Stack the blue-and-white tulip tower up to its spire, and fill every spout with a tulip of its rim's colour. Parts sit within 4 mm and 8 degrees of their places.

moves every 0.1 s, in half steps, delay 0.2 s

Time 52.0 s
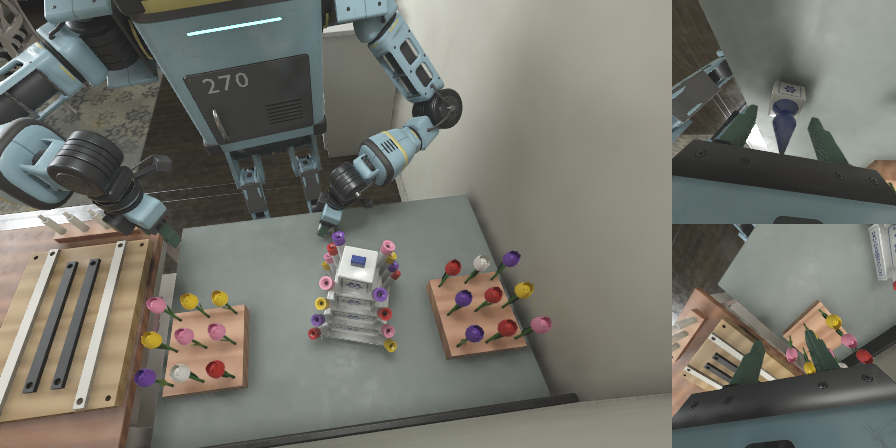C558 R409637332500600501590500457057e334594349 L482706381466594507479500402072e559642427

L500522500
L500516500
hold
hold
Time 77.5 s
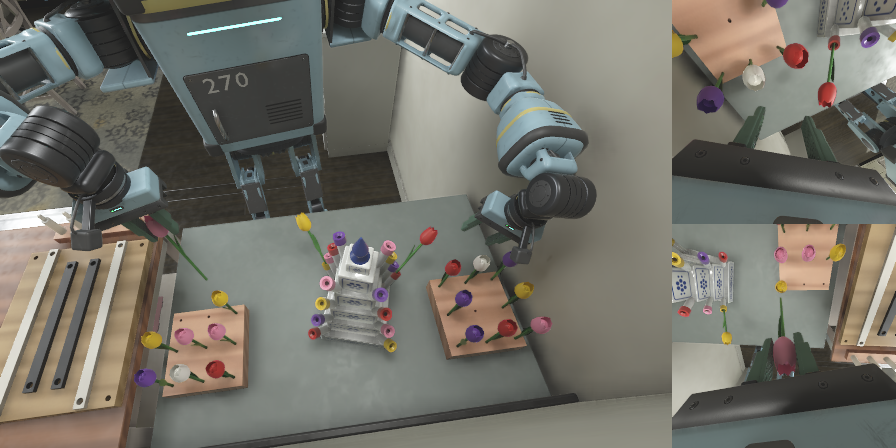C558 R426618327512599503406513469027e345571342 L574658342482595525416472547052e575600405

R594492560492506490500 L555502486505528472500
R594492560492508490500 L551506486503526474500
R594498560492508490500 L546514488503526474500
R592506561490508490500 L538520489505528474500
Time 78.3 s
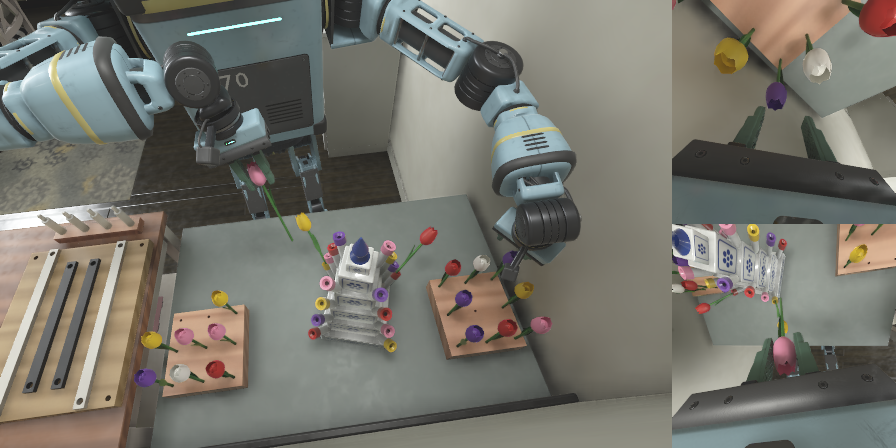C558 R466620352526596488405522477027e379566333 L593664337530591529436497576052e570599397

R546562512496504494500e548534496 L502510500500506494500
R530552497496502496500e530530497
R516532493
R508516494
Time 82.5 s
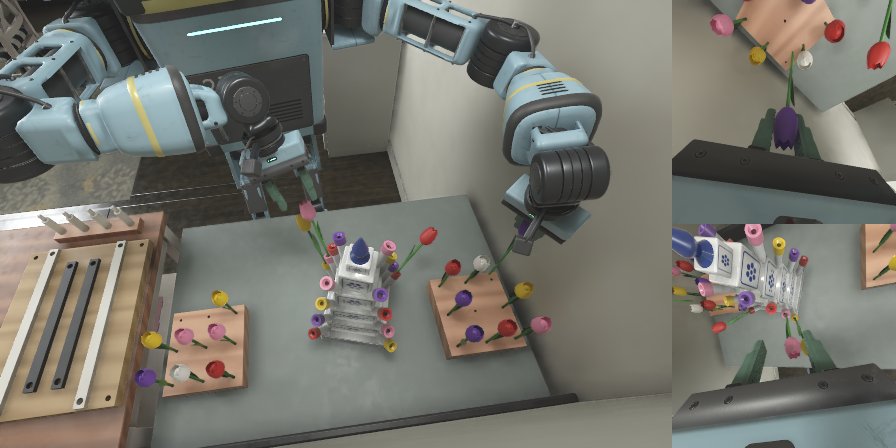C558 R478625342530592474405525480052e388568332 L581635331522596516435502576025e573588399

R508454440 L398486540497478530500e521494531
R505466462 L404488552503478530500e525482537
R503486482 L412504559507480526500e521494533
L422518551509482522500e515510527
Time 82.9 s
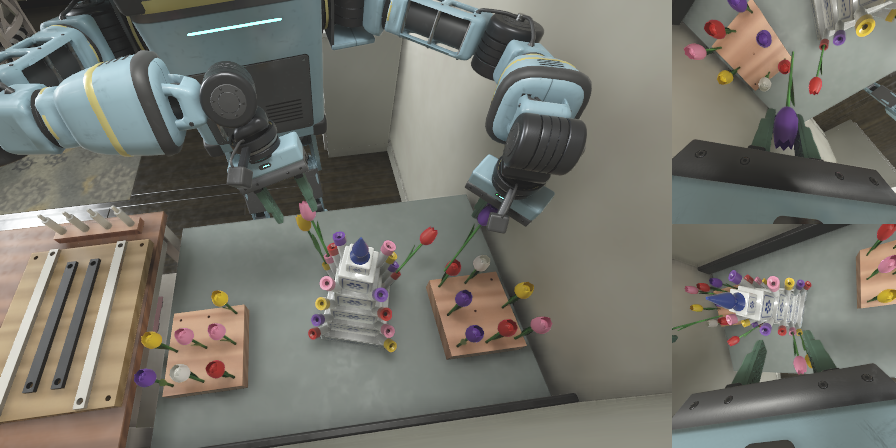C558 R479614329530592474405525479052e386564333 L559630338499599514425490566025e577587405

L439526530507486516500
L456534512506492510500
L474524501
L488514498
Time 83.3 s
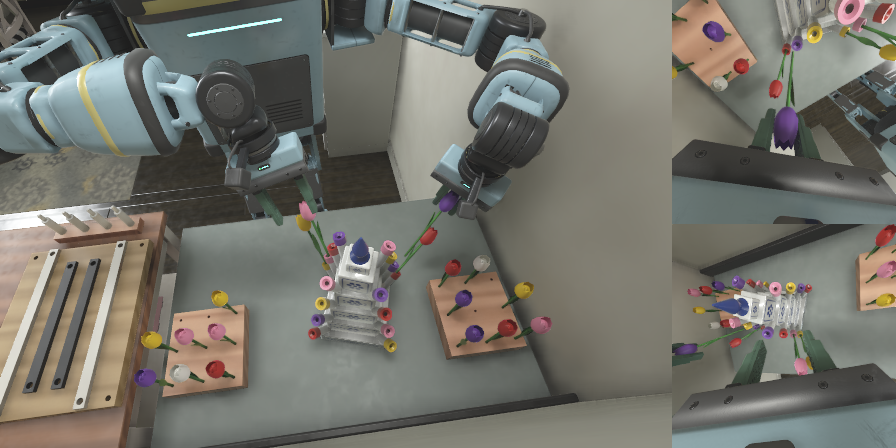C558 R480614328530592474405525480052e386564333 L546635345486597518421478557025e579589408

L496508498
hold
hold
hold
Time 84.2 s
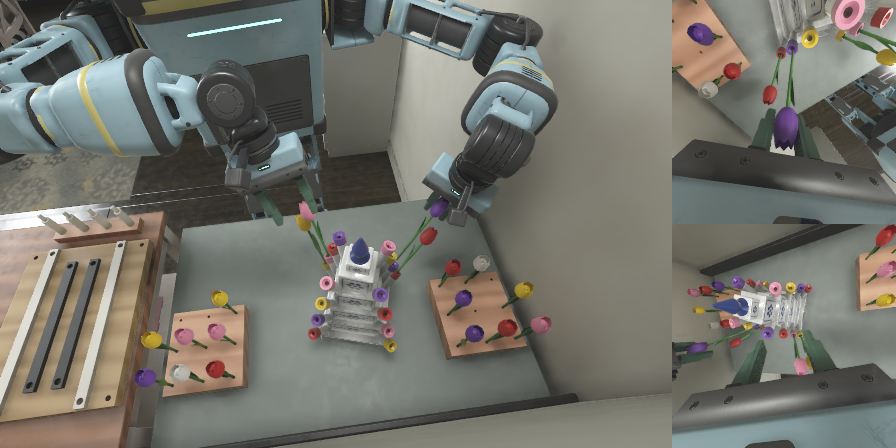C558 R480614329530592474405525480052e386564333 L544639345484597517421477557025e579591408

L494532498494498504500
L488538498492498506500
L486542497492498506500
L486544497492498506500
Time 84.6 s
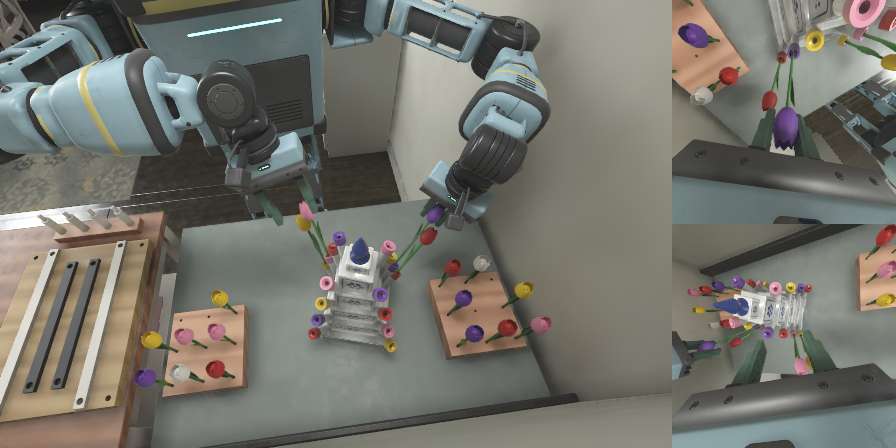C558 R480614329530592474405525480052e386564333 L543646345481597512421477557025e580595411

L488540496492498506500
L490530498492498506500
L494518498
hold
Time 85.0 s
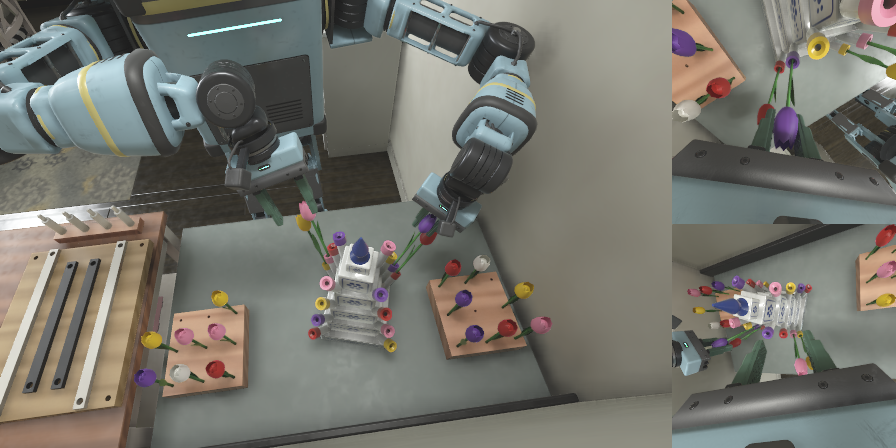C558 R480614328530592474405525480052e386564333 L540655344476597506421477557025e580599414

L498502498
hold
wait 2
Le498512504
Le494528504
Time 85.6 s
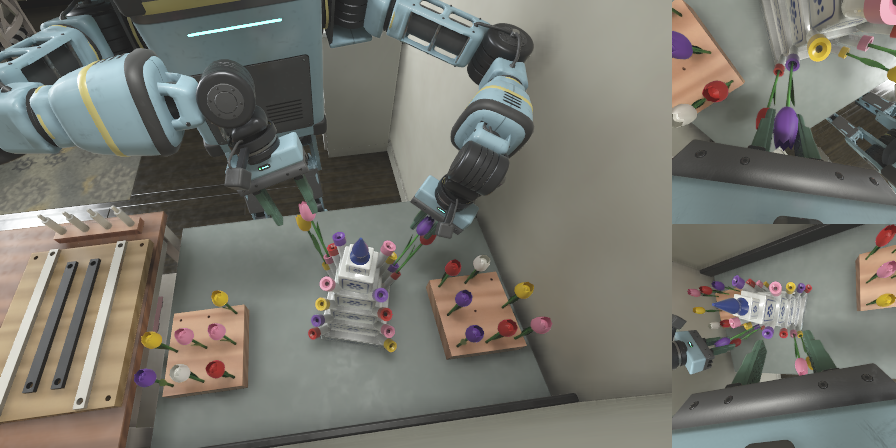C558 R480614329530592474405525480052e386564333 L540656344476597505421477557025e580599414

Le490538504
Le490540504
Le488540504
Le484542501
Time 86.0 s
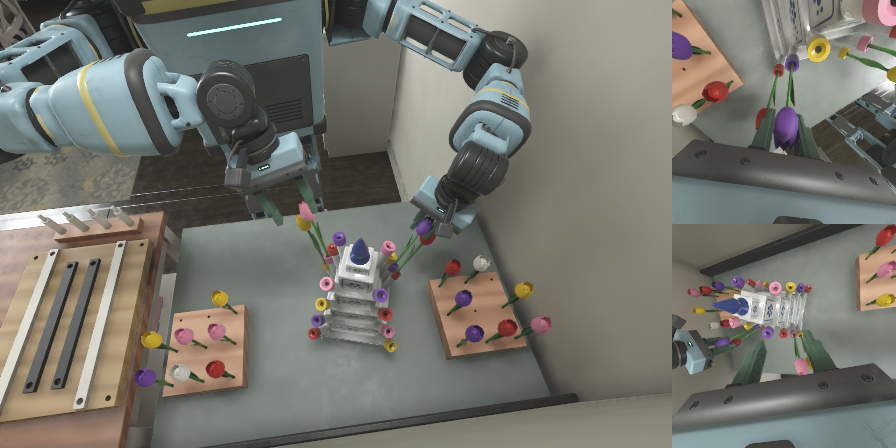C558 R480614328530592474405525480052e386564333 L540656344476597505421477557025e578606414

L500500500e482542501
Le480544499
Le480544499
L500500500e476542497
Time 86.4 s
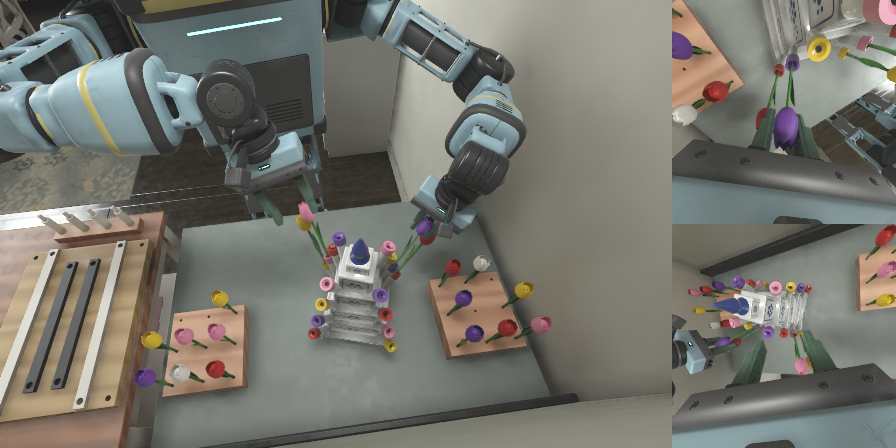C558 R480614328530592474405525480052e386564333 L540656344476597505421477557025e575615414

Le474542497
hold
hold
hold
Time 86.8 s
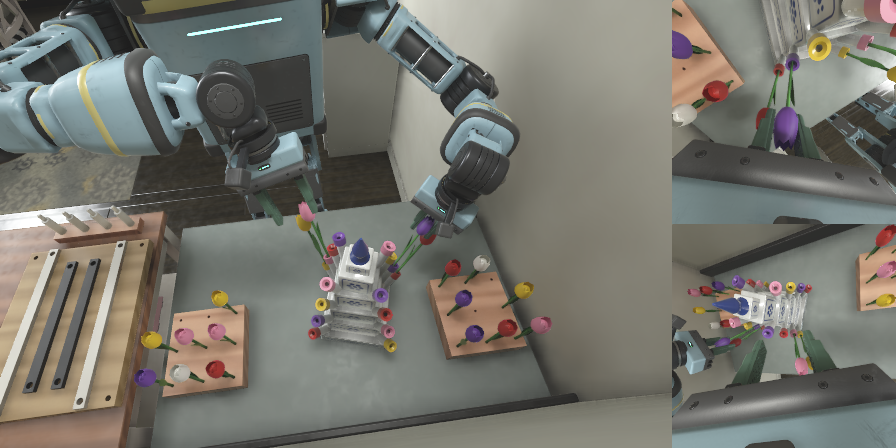C558 R480614329530592474405525480052e386564333 L540656344476597505421477557025e570623414

L500500500
hold
L500500500500500500527
R494500490
R487500479
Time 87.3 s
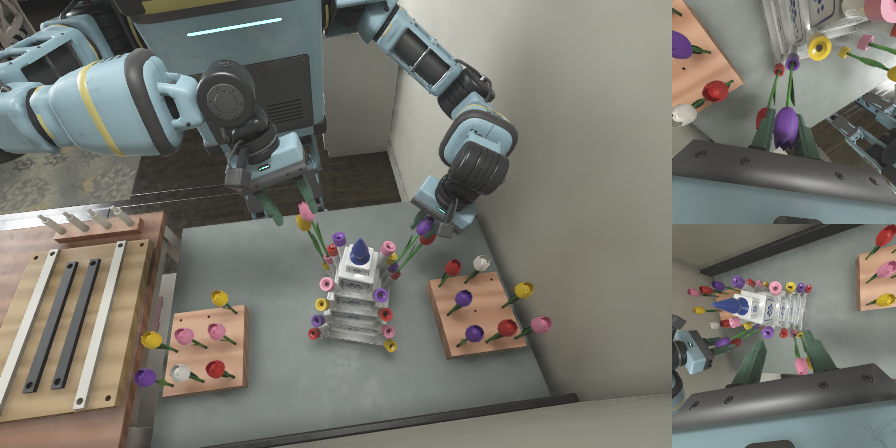C558 R480614328530592474405525480052e386564333 L540656344476597505421477557026e570623414

R471502461
R460502444 L500498500
R453502432 L502490500
R451500428 L504478498
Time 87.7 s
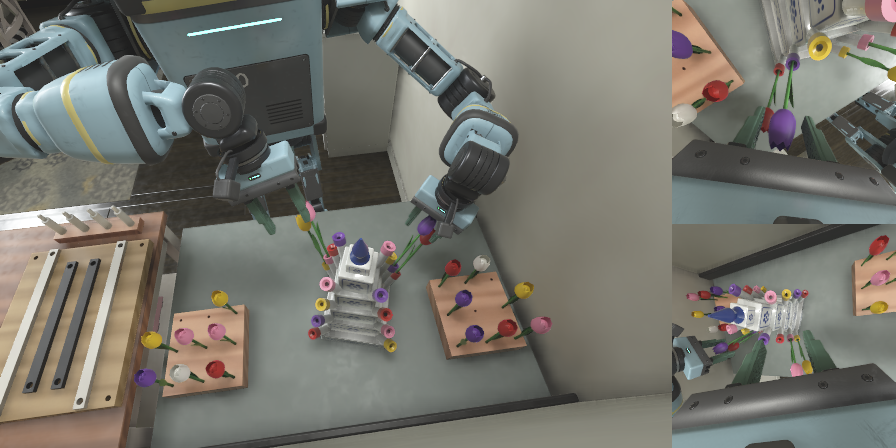C558 R474614321530592474405525480052e380565333 L540656344476597505421477557052e570622414

R449500428 L512458498e516466495
R452500434 L520440497e528442493
R464500449 L534440491498504496500e530434493
R475502465 L549456486498508494500e524436495
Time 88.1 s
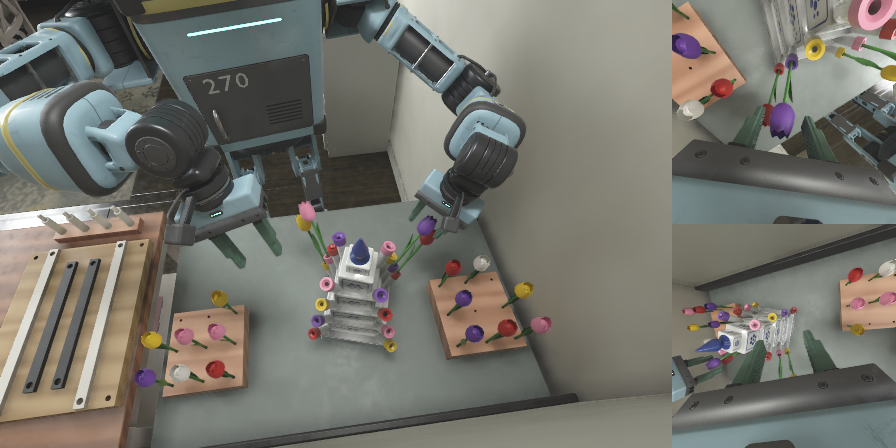C558 R464614306530592474406525479052e371568333 L542647344476597505421478557052e574616413

R489500482 L559490476496516490500e514450493
R496498494 L563530466495520484500e500478488
L549568462495522482500e489508484
L534584459493524482500e483520481
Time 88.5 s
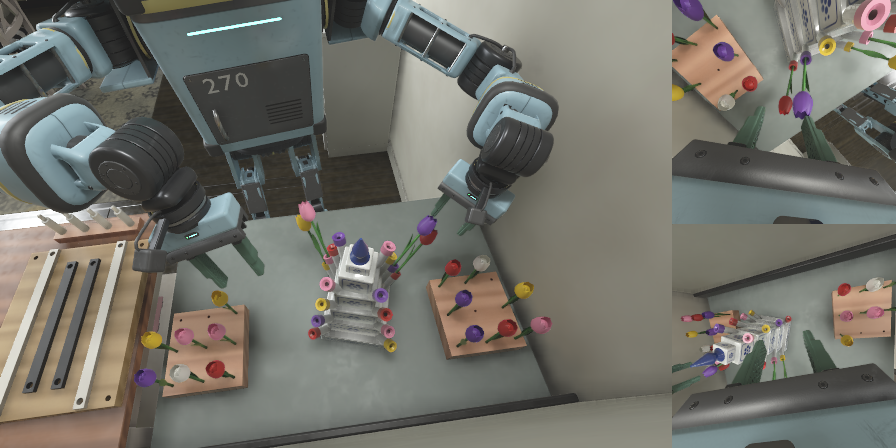C558 R460614301530592474406525479052e369569333 L554645339484599504426485566052e577606411

L519588467493522484500
R500500500 L513584478495518486500
L506566488496514488500
L504546494496510492500
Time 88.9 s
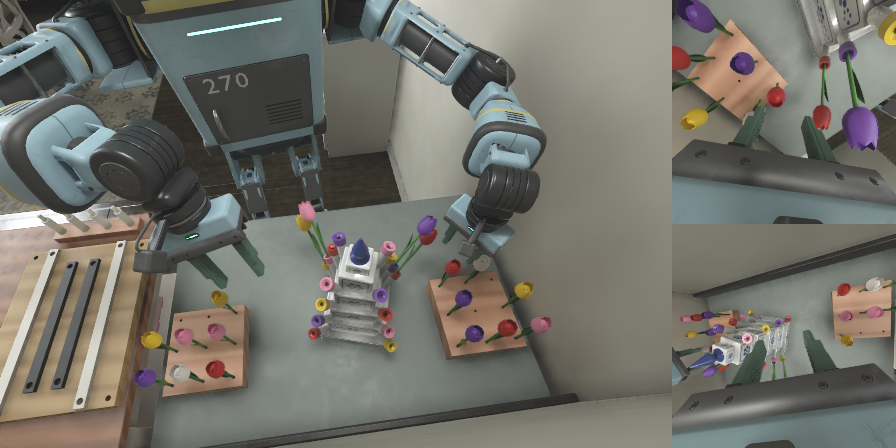C558 R460614301530592474405525480052e369569333 L560662332496600502436496577052e573611407

L500522496
L500508500
hold
hold
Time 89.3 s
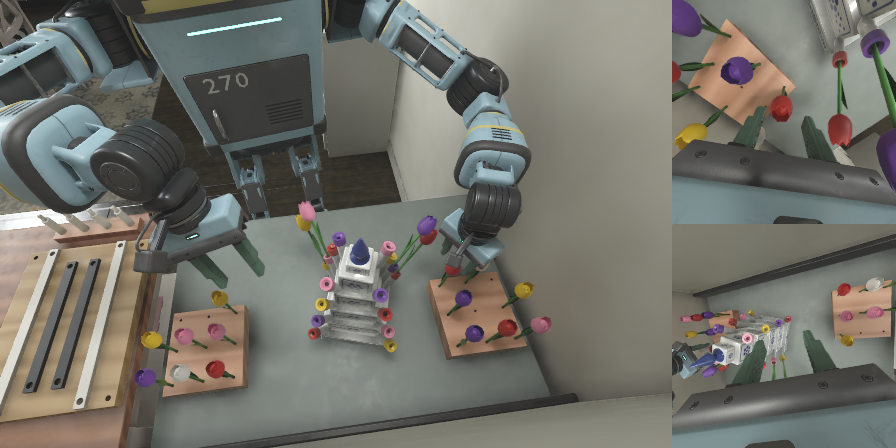C558 R460614301530592474405525480052e369569333 L560669331500600500440500580052e572613407

L500506498
L502514496
L502526496
L504532496500502498500
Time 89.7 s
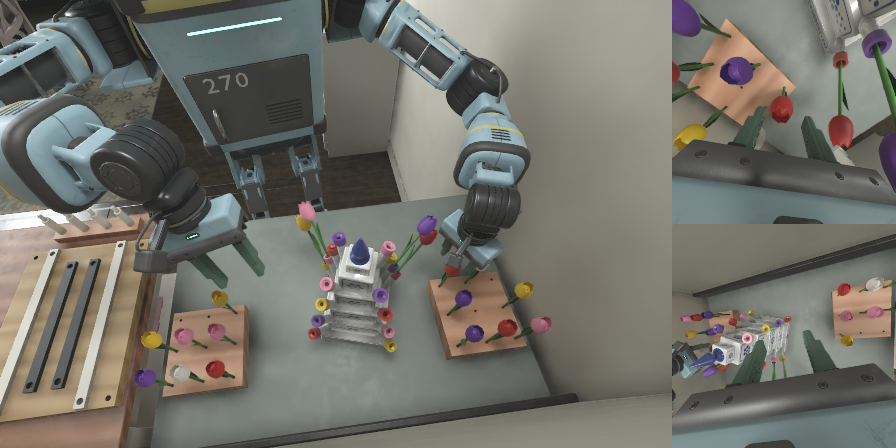C558 R460614301530592474405525480052e369569333 L560670331500600500440500580052e572613407

L502536498
L500534498
L500526500
L502516500
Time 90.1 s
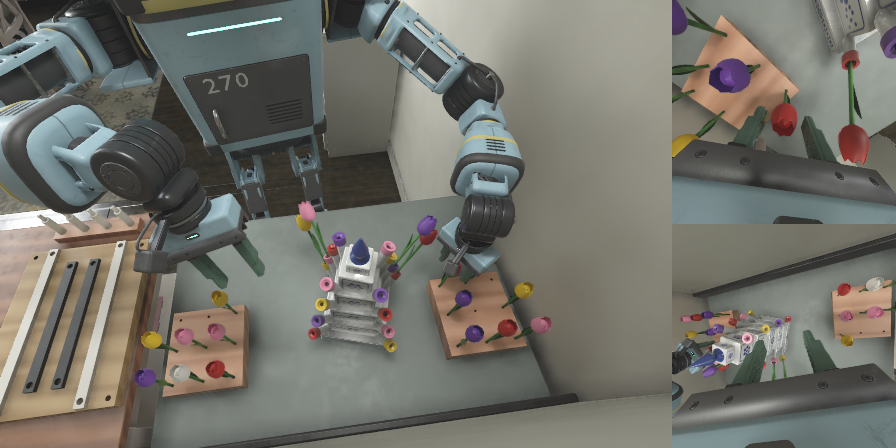C558 R460614301530592474405525480052e369569333 L561677330500600500440500580052e570616407

hold
L500502500
L498500500500500500475
hold
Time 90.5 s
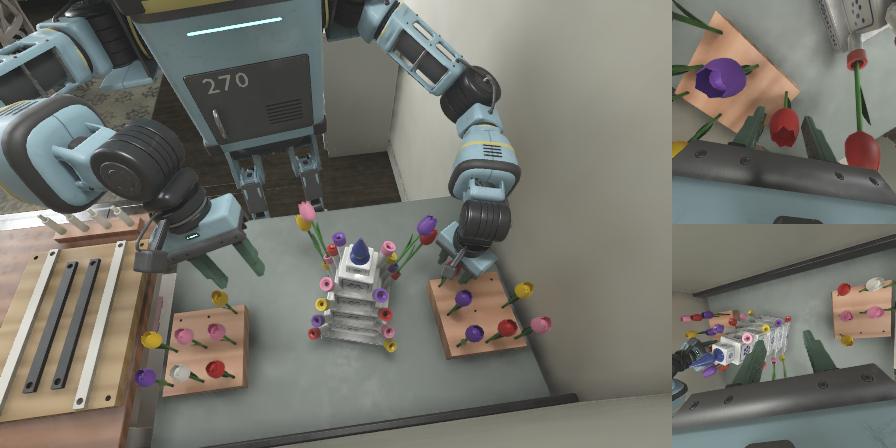C558 R460614301530592474405525480052e369569333 L561680330500600500440500580052e569617407

L500500500
hold
hold
hold
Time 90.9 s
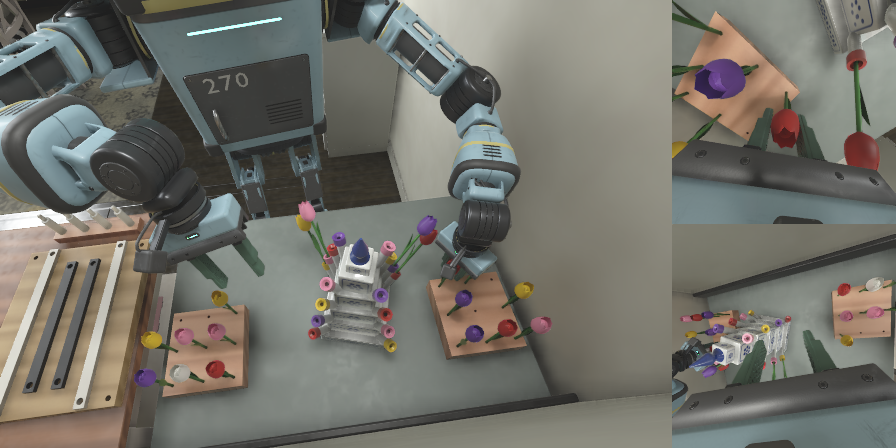C558 R460614301530592474405525480052e369569333 L561680330500600500440500580029e569617407

L500500500500500500497
hold
L500500500500500500496
L500500500498500500490
hold
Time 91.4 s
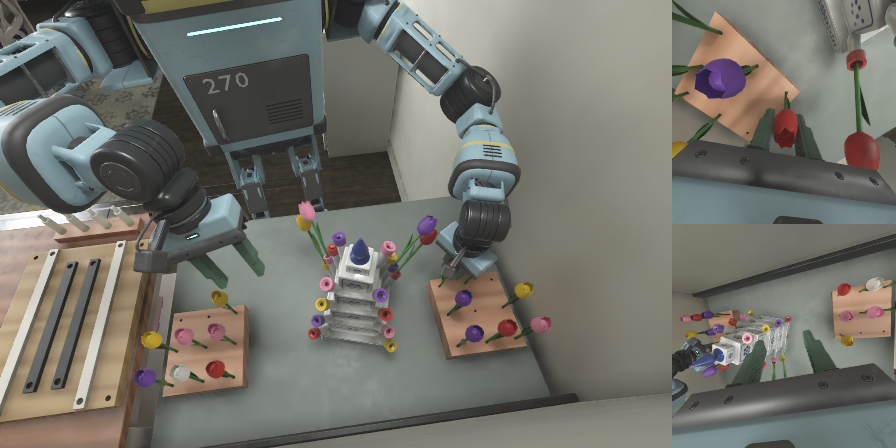C558 R460614301530592474405525480052e369569333 L561680330500600500440500580026e569617407

L500500498500500500503
hold
hold
hold
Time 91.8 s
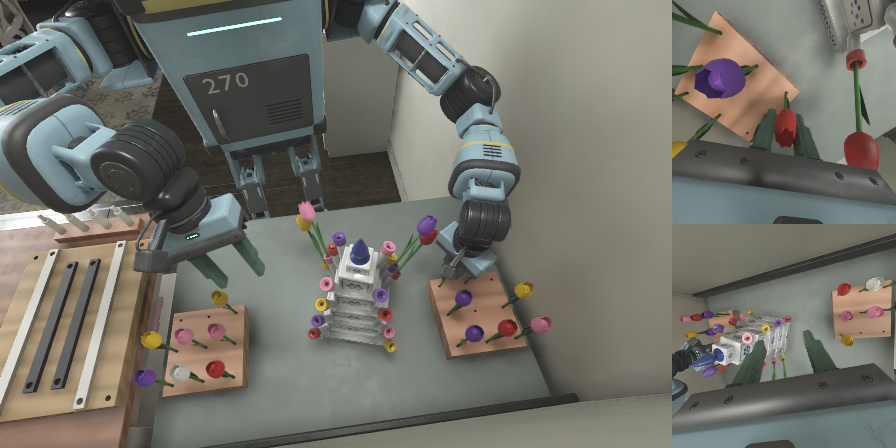C558 R460614301530592474405525480052e369569333 L561680330500600500440500580027e569617406

hold
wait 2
L500488500
L500472500
L500450500
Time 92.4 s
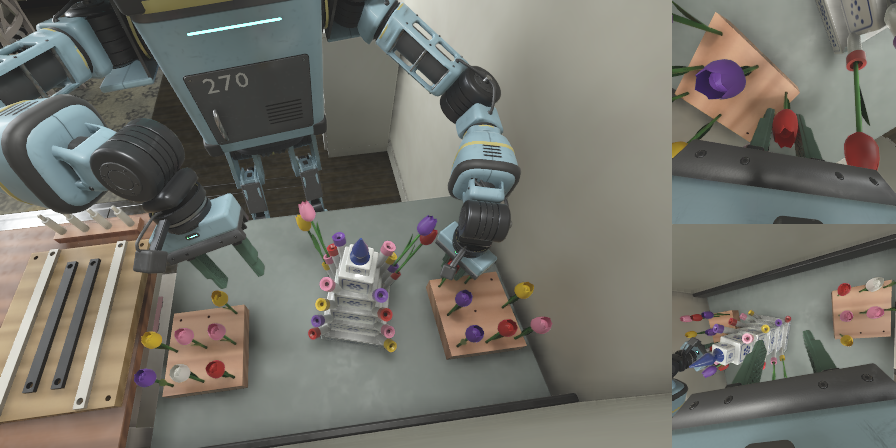C558 R460614301530592474405525480052e369569333 L561679330500600500440500580027e569617407

L500432500
L500418500500504498500
L500408500500510496500
L498400502498518494500
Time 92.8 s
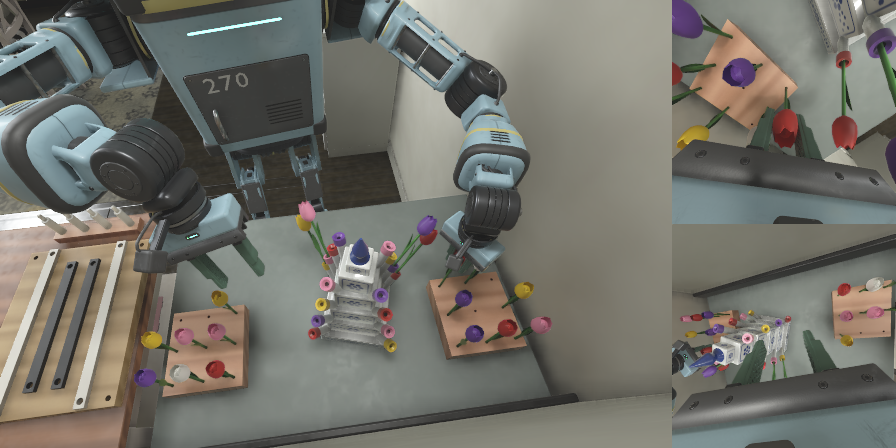C558 R460614301530592474405525480052e369569333 L561665330501600500441501581027e572612407

L496394502496524492500e514454495
L488394504496528488500e512452492
L482394505497530486500e512444490
L470400509497534486500e512432494
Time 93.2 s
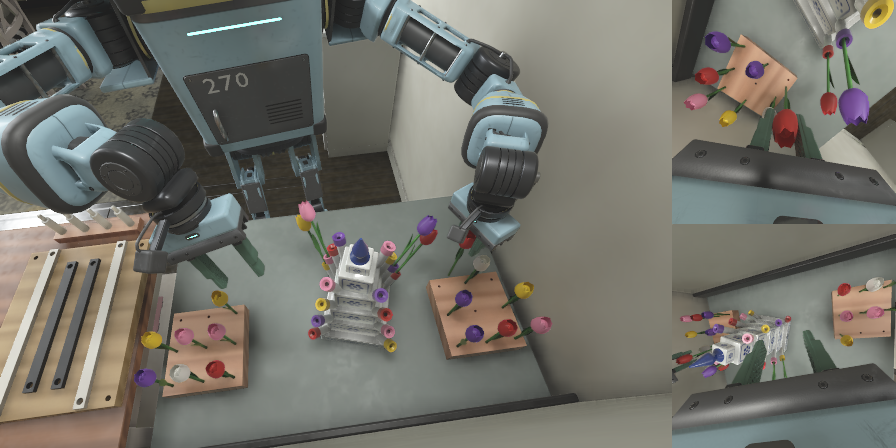C558 R460614301530592474405525480052e369569334 L560643330507600497456506589027e575603406

L460404510497534486500e512420496
L447414516497534486500e508418496
L435432520497536486500e504424496
L423440523497536486500e496434492
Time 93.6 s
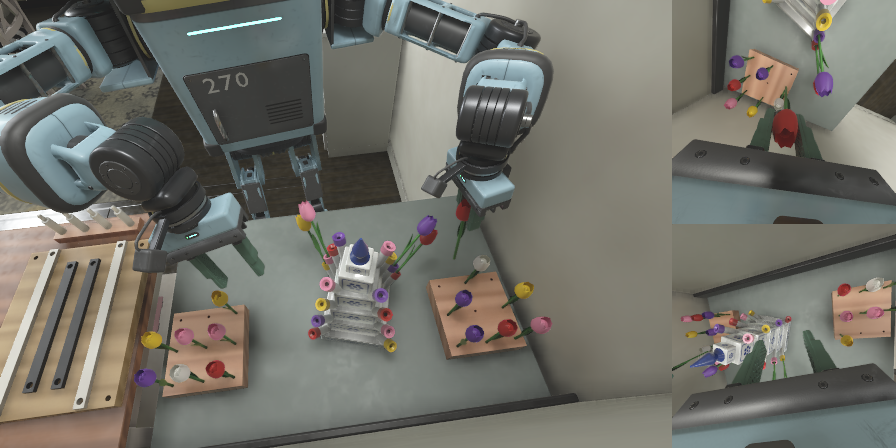C558 R460614301530592474405525480052e369569333 L551623333516598491480513597027e577587405

L415454525496534488500e489442486
L405470526496534488500e483444479
L399482530496532488500e475452471
L395492532496532488500e467456465
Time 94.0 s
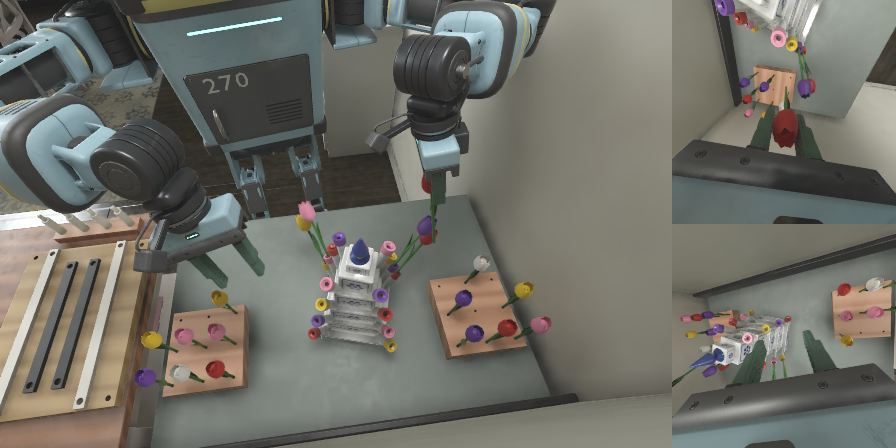C558 R460614301530592474405525480052e369569333 L533612338523596482508517598027e575574402

L395498530496530490500e460456458
L397504530496528490500e452466452
L395506530496528490500e442466448
L393504530496528490500e430456447
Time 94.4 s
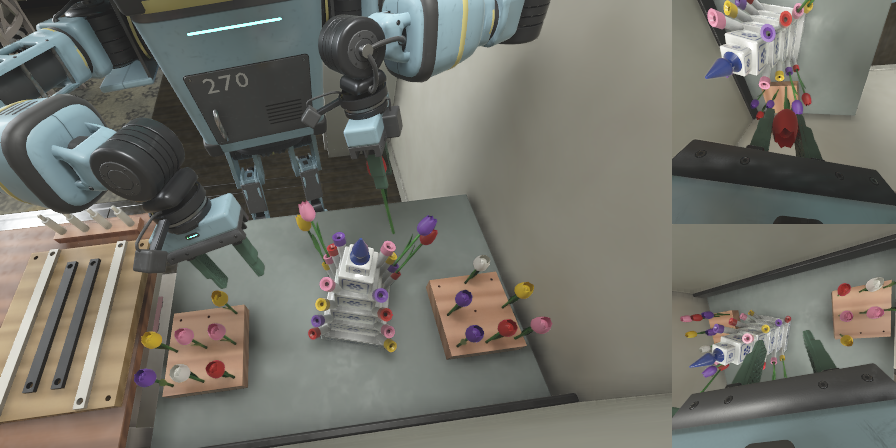C558 R460614301530592474405525480052e369569333 L511612345526593474531517593027e566565393

L395508530496526490500e422466445
L403514528496524490500e420482445
L413520523498524492500e422494451
L440528510498518494500
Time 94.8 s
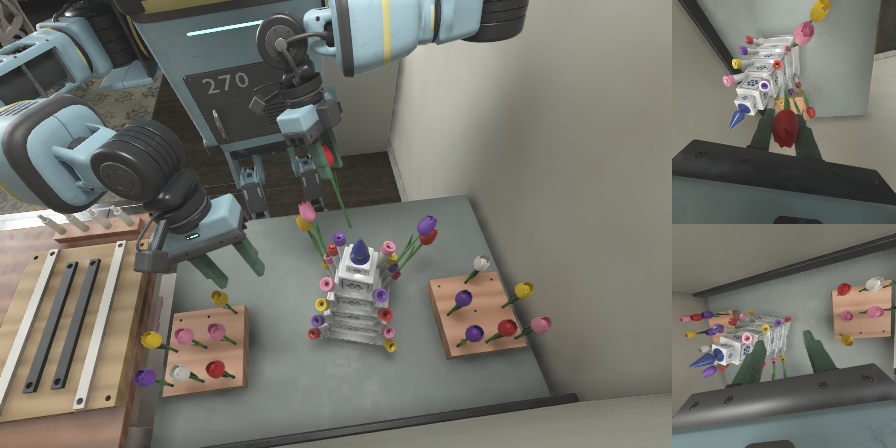C558 R460614301530592474405525480052e369569333 L489613352528590465550517585027e550558381

L464530501498512496500
L486526495
L498516494
hold
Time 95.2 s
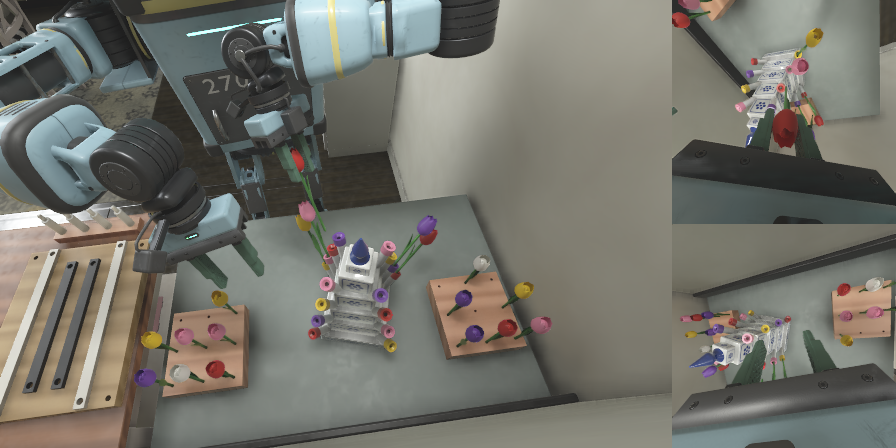C558 R460614301530592474405525480052e369569333 L480619353528588462559516579027e541560375

L500502500
hold
L500500500
hold
L504500494
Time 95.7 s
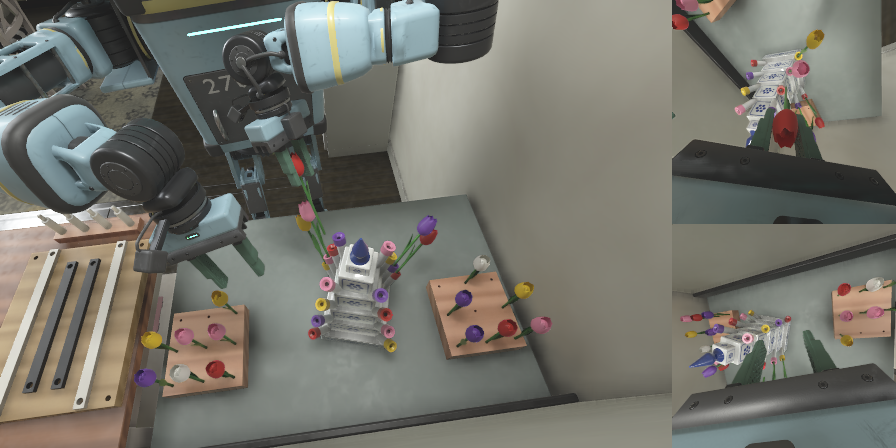C558 R460614301530592474405525480052e369569333 L480620353528588462559516579027e541560375

L506500490498502500500
L513502484
L517506481496502500500
L517514479
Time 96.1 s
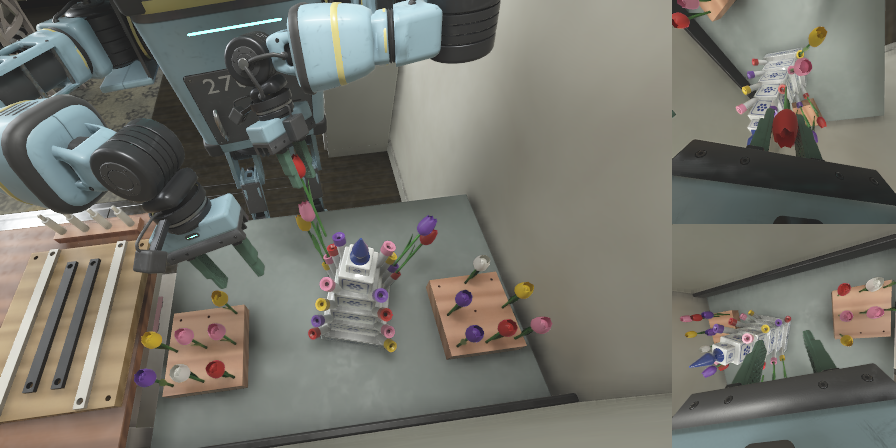C558 R460614301530592474405525480052e369569333 L481620351527588461559516579027e543561376

L513522482
L511530484
L511536484500500502500
L511540482
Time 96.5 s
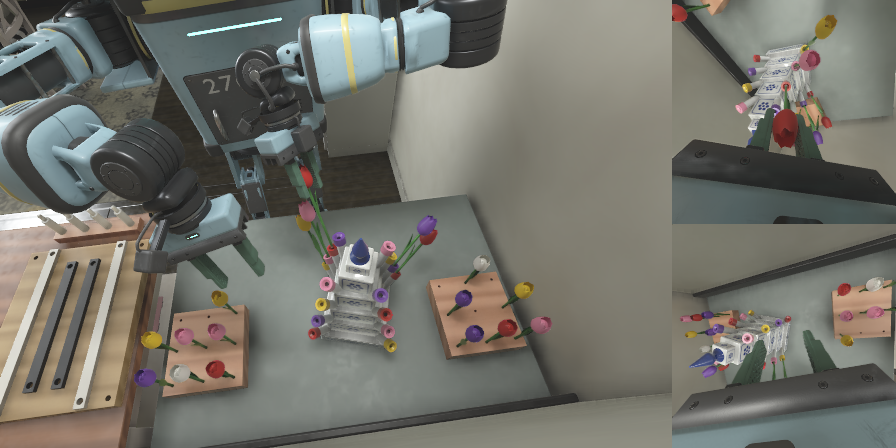C558 R460614301530592474405525480052e369569333 L484625347527587460560518578027e546564376

L511538484
L508530488e502510500
L504518492
hold
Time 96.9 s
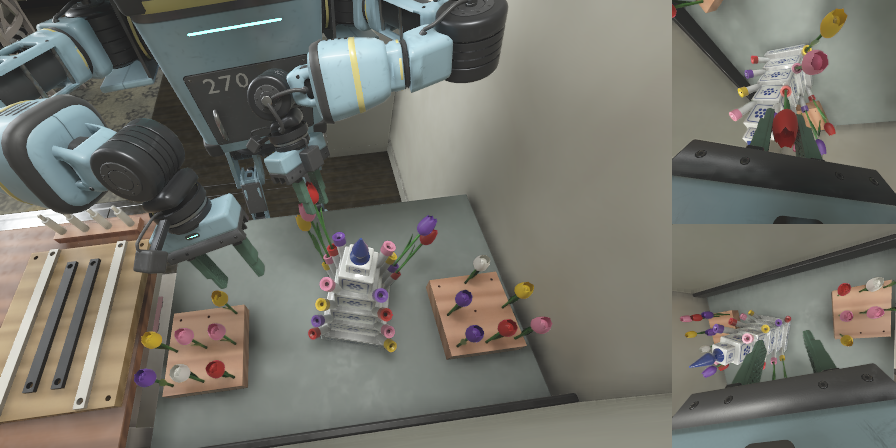C558 R460614301530592474405525480052e369569333 L487633343526588460559518578027e547569376

hold
hold
hold
R486500499 L500500500500500500525
R470500497
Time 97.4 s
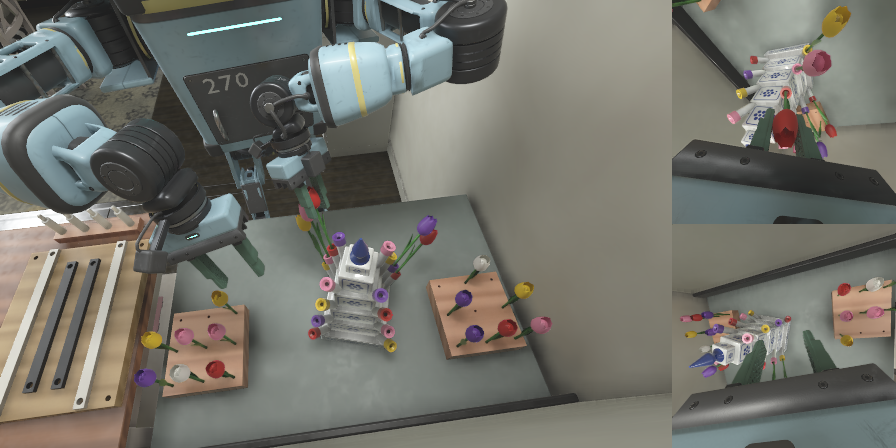C558 R460614301530592474405525480052e369569333 L487633343526588460560518578027e547569376

R452504494
R442508494 L498498502
R450510494 L496490506
R466510495 L494476510
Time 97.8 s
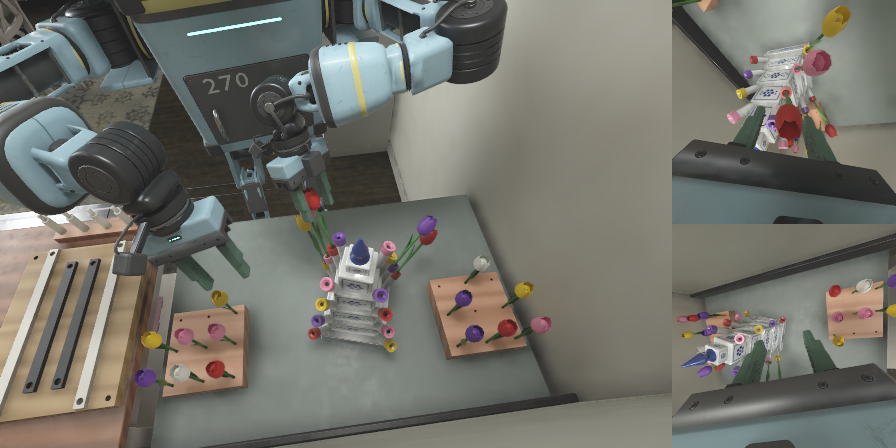C558 R451615300530592474405525480052e361570335 L487633343526588460560518578052e547569376

R484506497 L489458518
L489446524502500500500
L497444520510500500500
L512454510518500501500
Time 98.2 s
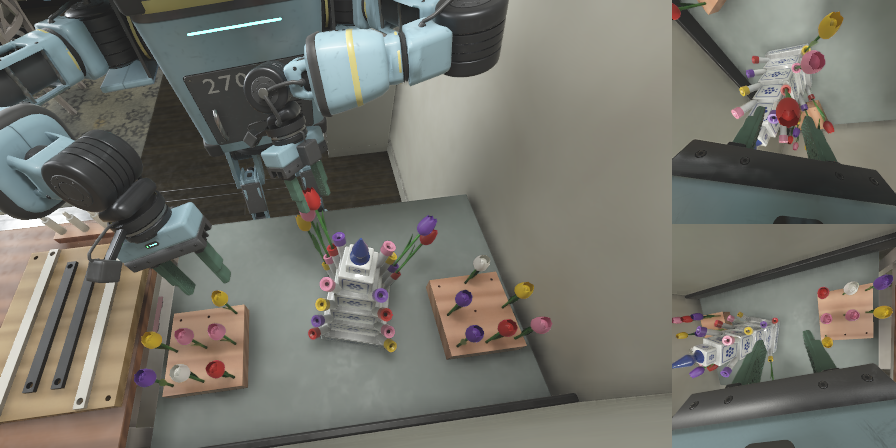C558 R447616299530592474406525479052e356571336 L485625346526588460560518578052e546564377

R500502500 L532472493528502501500
L549490482536502499500
L559502472538502501500
L563508468536502503500
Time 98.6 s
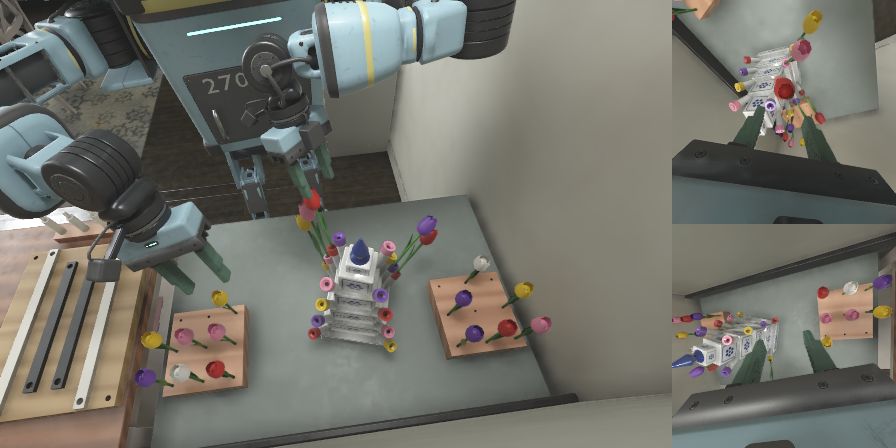C558 R447616299530592474405525480052e356571336 L491619346526594477560503580052e551562380

L573516465536502505500
L580524461532502509500e525522515
L584534461526502511500
L584540459520502513500
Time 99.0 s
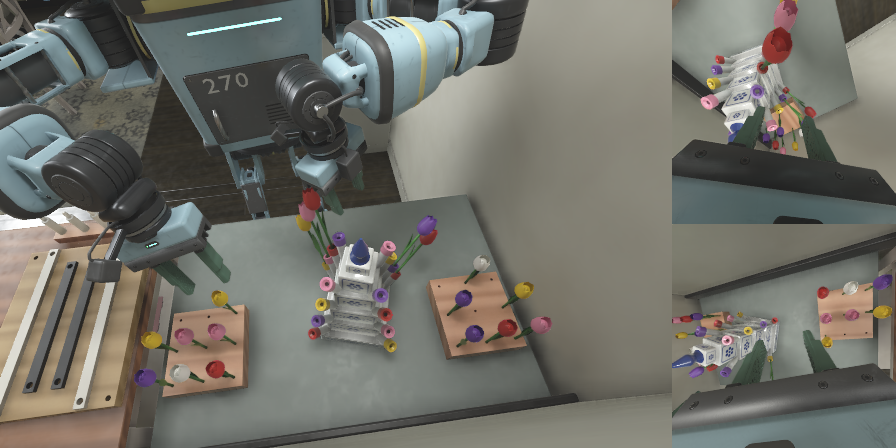C558 R447616299530592474405525480052e356571336 L506622338521598502562485577052e557567383

L584546459515502515500
L586548459509502514500
L584550461504502512500
L584552461498500508500
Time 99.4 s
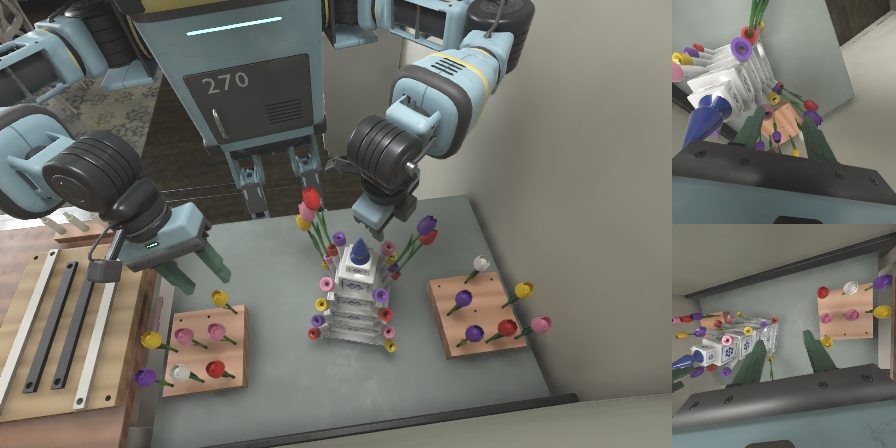C558 R447616299530592474405525480052e356571336 L524631329511598514565483574052e561575386

L584554459494502508500
L586556461492502506500e512524508
L586554461490502506500
L584554461488502506500
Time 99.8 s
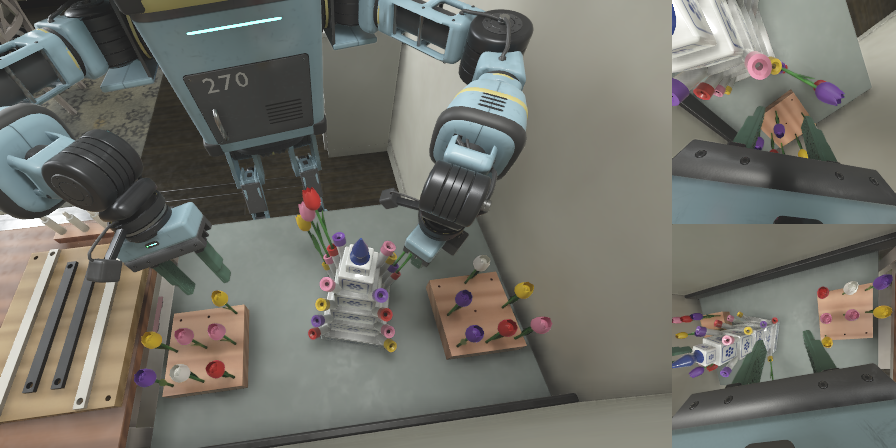C558 R447616299530592474405525480052e356571336 L542643321504599511566489574052e564581388

L577558463488502504500
L569564469490502502500
L555568474492502502500
L537566481492502502500
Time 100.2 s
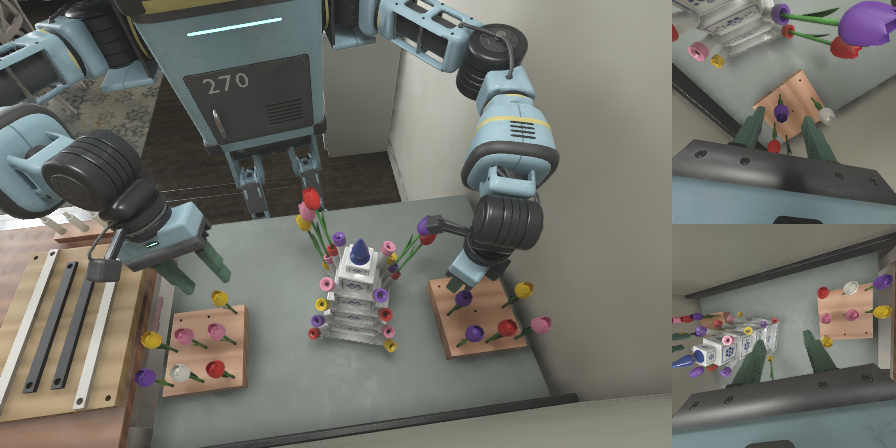C558 R447616299530592474405525480052e356571336 L559656314501600504567496574052e564588388

L518554489
L506534494
L500516498
hold
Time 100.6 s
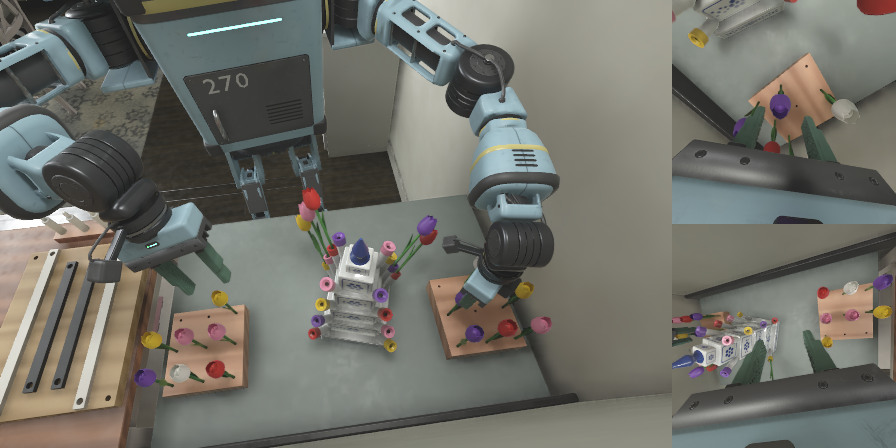C558 R447616299530592474405525480052e356571336 L564667311500600500568500573052e561595386

hold
hold
L500506498
L498516496
L496528496
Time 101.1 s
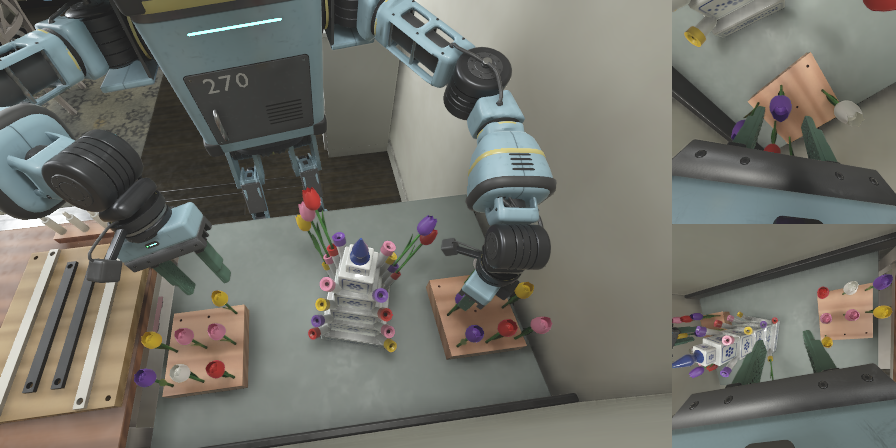C558 R447616299530592474405525480052e356571336 L564668311500600500568500573052e561595386

L496536496
L498540498500502500500
L500538498
L500528500e488508494
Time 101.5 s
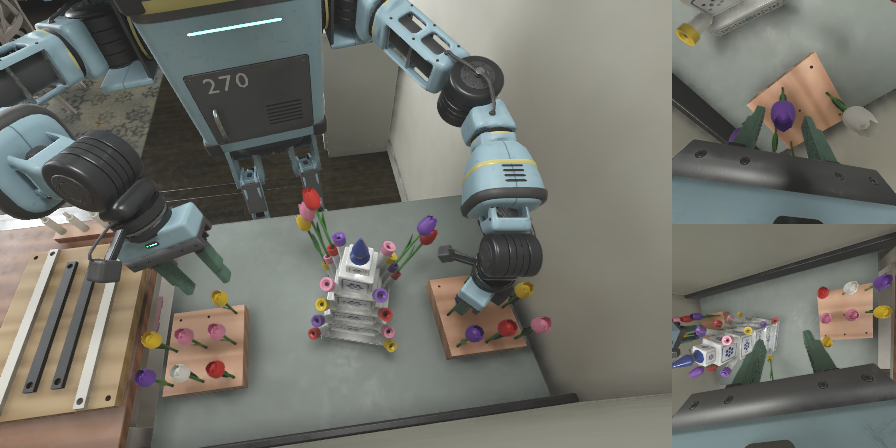C558 R447616299530592474405525480052e356571336 L564675310500600500568500573052e557599384

L500518500
hold
L498504500
hold
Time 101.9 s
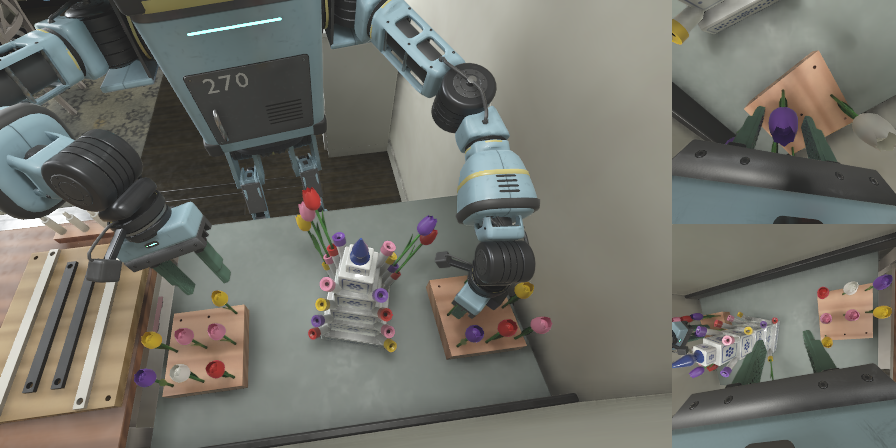C558 R447616299530592474405525480052e356571336 L564680310500600500569500573052e555601383

L500500500500500500474
hold
L500500500
hold
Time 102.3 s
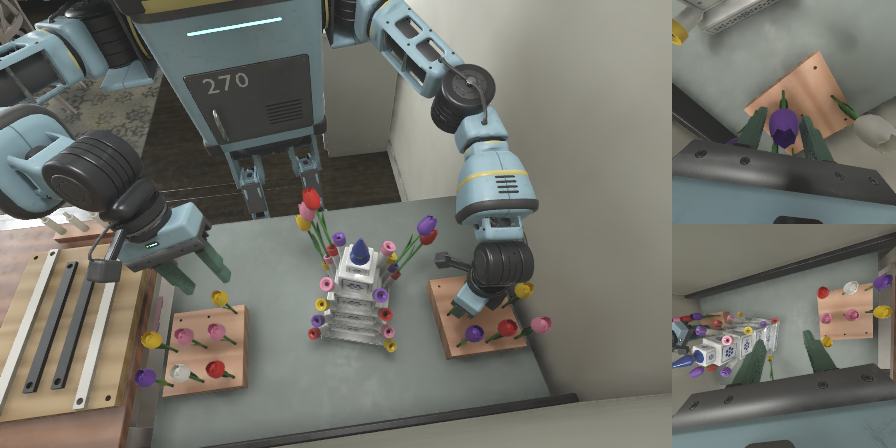C558 R447616299530592474405525480052e356571336 L563680310500600500569500573033e555601383

hold
L502500502500500500500
hold
hold
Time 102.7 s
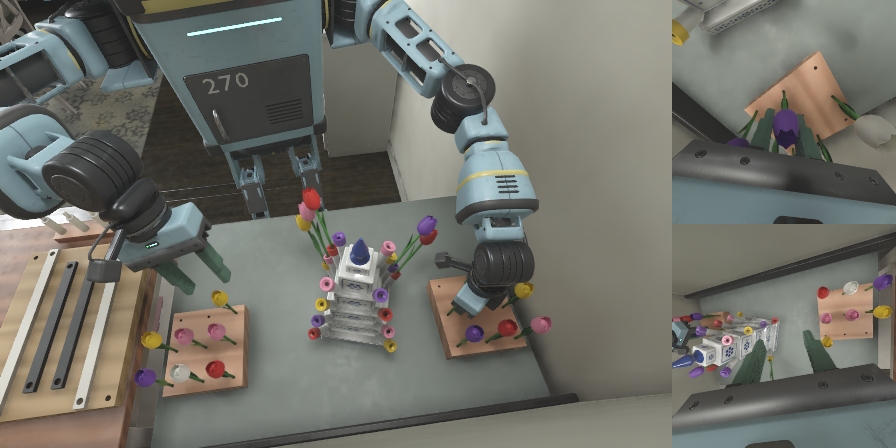C558 R447616299530592474405525480052e356571336 L564680310500600500569500573027e556601383

hold
L500488500
L500472500
L500448500
L500432500
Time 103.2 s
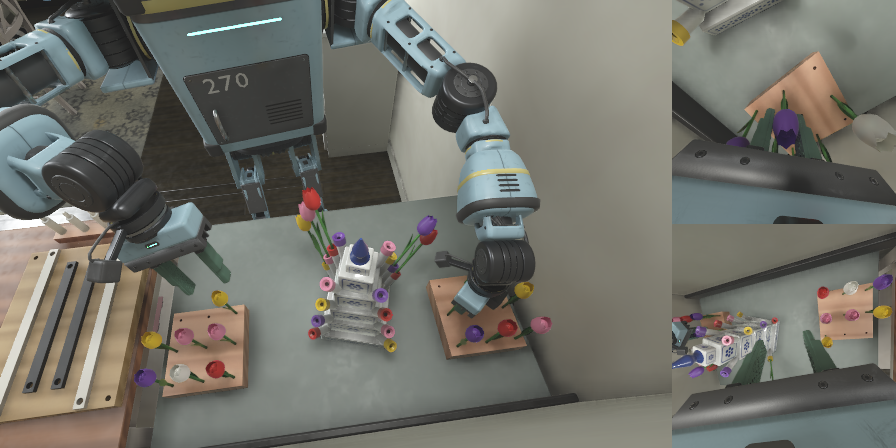C558 R447616299530592474405525480052e356571336 L564677310500600500569500573027e557600384

L500416500498500500500
L498410500
L496400502496500498500e525444515
L492396504496502496500
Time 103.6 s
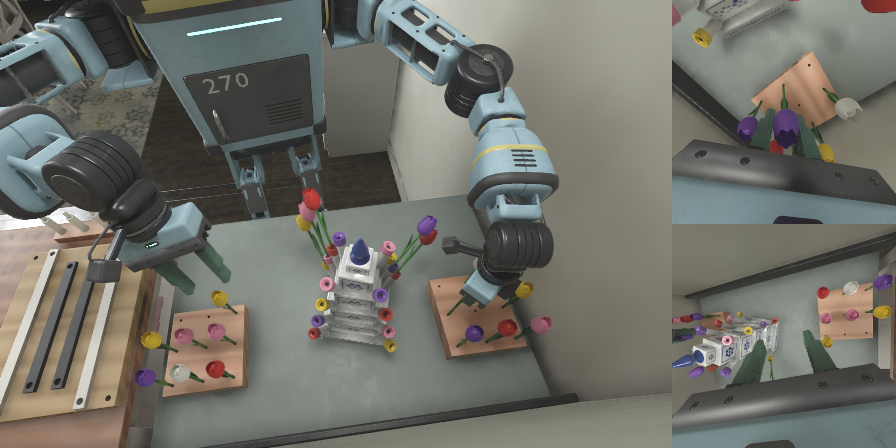C558 R447616299530592474405525480052e356571336 L564660310500600499568501573027e562591387

L486392507494502494500
L476396511494500494500
L465396515492500496500
L459400518492502496500e515450521
